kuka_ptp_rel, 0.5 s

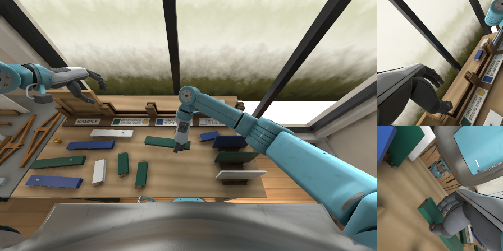R joints 59 3 -66 69 87 -97 -116, 379 44 59, 4 25 -97, -99 14 0, 31, tips 15 23 124, 24 68 125, 6 70 125. L joints 25 67 -6 119 69 -64 10, 488 338 253, 19 -8 -98, -91 37 -21, 48, tips 15 -15 124, 24 -78 126, 6 -78 125. Torso joints 327. Base. Head 0 56. Camera 132 0 571, 56 0 -83, 0 -100 0

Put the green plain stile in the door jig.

R: PTP_REL {A1 0.82, A2 0.36, A3 -0.60, A4 0.68, A5 1.14, A6 0.19, A7 0.70}
R: GRIP(15.8)
R: SET_thumb({thumb_x 1.0, thumb_y 7.8, thumb_z -5.0})
R: SET_index({index_x 0.2, index_y -3.9, index_z -1.0})
R: SET_middle({middle_x 0.5, middle_y -3.9, middle_z -2.0})
L: PTP_REL {A1 -0.11, A2 -0.04, A3 -0.02, A4 -0.01, A5 -0.08, A6 0.07, A7 -0.02}
L: GRIP(47.7)
